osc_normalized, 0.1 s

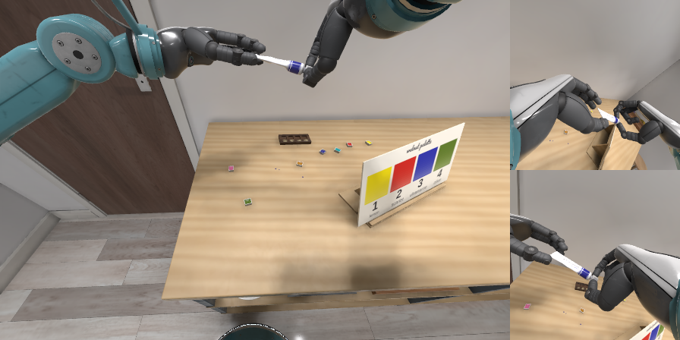R 519 -64 1104, 32 30 -90, 94 -23 25, 1, tips 18 35 106, 19 57 109, 6 45 63. L 535 24 1127, -21 -97 -13, -98 20 8, 31, tips 16 -24 125, 23 -69 125, 7 -70 125. Base. Head 3 47. Camera 221 4 1201, 68 3 -73, 5 -100 0

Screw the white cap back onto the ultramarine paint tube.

[0.000, 0.000, 0.000, 0.000, 0.000, 0.000, 1.00, 0.000, 0.000, 0.000, 0.000, 0.000, 0.000, 0.000, 0.000, 0.000, -0.001, 0.001, 0.002, 0.067, 0.322, 0.040, 0.34, 0.000, 0.000, 0.000, 0.000, 0.000, 0.000, 0.000, 0.000, 0.000, 0.000, 0.000, 0.000, 0.000, 0.000]
